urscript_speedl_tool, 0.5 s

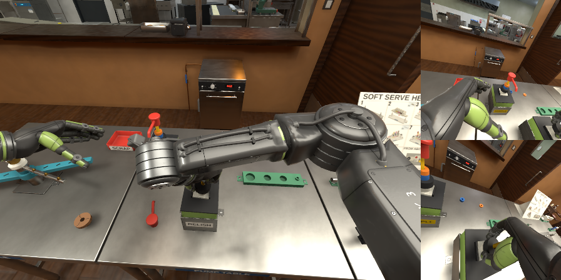R -28 411 274, -1 100 2, 63 -2 78, 32, tips 18 24 124, 23 68 125, 7 74 125, -10 43 56, -22 41 51. L -300 319 319, 76 64 11, 15 0 -99, 96, tips 15 12 123, 21 -106 124, 4 -106 125, -13 -107 122, -28 -104 102. Base. Head 11 43. Camera 1434, 0 68 73, 100 0 0

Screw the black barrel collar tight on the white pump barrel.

speedl(in_tool([0.000, -0.001, -0.001, 0.00, 0.00, -0.31]), a=5) # right
rq_move(144) # right
set_thumb([0.000, -0.037, 0.007]) # right
set_index([-0.001, 0.017, 0.003]) # right
set_middle([0.003, 0.038, 0.009]) # right
set_ring([0.000, 0.000, 0.000]) # right
set_little([0.000, 0.000, 0.000]) # right
speedl(in_tool([0.001, 0.001, 0.000, 0.00, 0.00, 0.00]), a=5) # left
rq_move(0) # left
set_thumb([0.000, 0.000, 0.000]) # left
set_index([0.000, 0.000, 0.000]) # left
set_middle([0.000, 0.000, 0.000]) # left
set_ring([0.000, 0.000, 0.000]) # left
set_little([0.000, 0.000, 0.000]) # left
set_base([0.000, 0.000, 0.000])
set_head([0.00, 0.00])
